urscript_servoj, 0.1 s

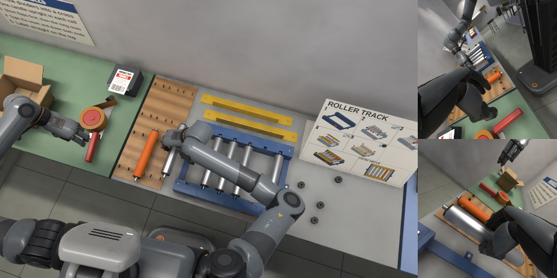R joints 49 42 -62 112 71 -56 -14, 475 43 108, 0 1 -100, 9 100 1, 31, tips 17 24 123, 26 71 124, 6 71 124, -14 43 56. L joints -15 83 18 114 121 -84 -73, 400 382 210, 1 0 -100, 0 100 0, 43, tips 17 -17 124, 26 -76 125, 6 -76 125, -13 -40 66. Torso joints 692. Base. Camera 121 -177 1221, 35 8 -93, 21 -98 -1
servoj([0.8468, 0.7382, -1.0782, 1.9619, 1.2379, -0.9801, -0.2513]) # right
rq_move(174) # right
set_thumb([0.017, 0.024, 0.123]) # right
set_index([0.026, 0.071, 0.124]) # right
set_middle([0.006, 0.071, 0.124]) # right
set_ring([-0.014, 0.043, 0.056]) # right
servoj([-0.2562, 1.4571, 0.3072, 1.9854, 2.1135, -1.4664, -1.2732]) # left
rq_move(141) # left
set_thumb([0.017, -0.017, 0.124]) # left
set_index([0.026, -0.076, 0.125]) # left
set_middle([0.006, -0.076, 0.125]) # left
set_ring([-0.013, -0.040, 0.066]) # left
set_torso([0.692])
set_base([0.000, 0.000, 0.0000])

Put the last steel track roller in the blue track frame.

servoj([0.7867, 0.8653, -1.0344, 2.0006, 1.3296, -0.9624, -0.3669]) # right
rq_move(214) # right
set_thumb([0.020, 0.051, 0.115]) # right
set_index([0.025, 0.058, 0.121]) # right
set_middle([0.006, 0.058, 0.120]) # right
set_ring([-0.013, 0.043, 0.056]) # right
servoj([-0.2579, 1.4573, 0.3093, 1.9860, 2.1131, -1.4668, -1.2732]) # left
set_base([0.000, 0.000, 0.0001])
